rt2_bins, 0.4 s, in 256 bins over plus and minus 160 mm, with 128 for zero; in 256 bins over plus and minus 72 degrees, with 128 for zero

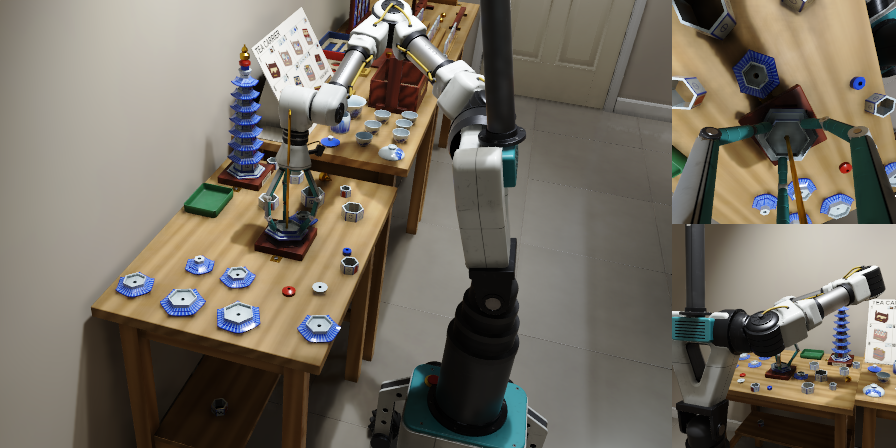R 502 -87 53, 0 17 -99, -47 87 14, 57, tips 0 -28 199, 31 17 199, -37 19 199. Base. Camera 96 1237 979, 18 -81 -55, -97 -25 6

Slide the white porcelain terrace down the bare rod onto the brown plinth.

0 127 128 127 128 128 128 168 128 122 129 136 134 130 119 133 129 128 128 128
